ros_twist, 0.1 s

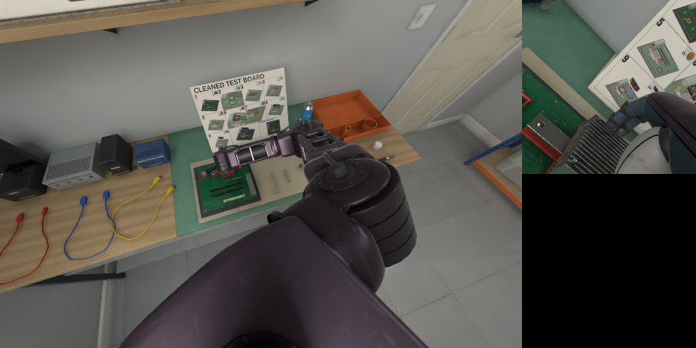R 493 -191 79, -1 -2 -100, 92 -40 0, 53, tips 13 8 104, 20 73 105, 5 73 105, -9 35 47, -18 35 43. Base. Head -42 62. Camera 99 -46 727, 35 -31 -88, -67 -74 0

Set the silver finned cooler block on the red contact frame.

twist: {linear: {x: -0.005, y: 0.003, z: -0.046}, angular: {x: 0.00, y: 0.00, z: 0.00}}
gripper: {position: 0.038}
thumb: {thumb_x: 0.000, thumb_y: 0.000, thumb_z: 0.000}
index: {index_x: 0.000, index_y: 0.000, index_z: 0.000}
middle: {middle_x: 0.000, middle_y: 0.000, middle_z: 0.000}
ring: {ring_x: 0.000, ring_y: 0.000, ring_z: 0.000}
little: {little_x: 0.000, little_y: 0.000, little_z: 0.000}
cmd_vel: {linear: {x: 0.000, y: 0.000}, angular: {z: 0.00}}
head: {pan: 0.00, tilt: 0.00}
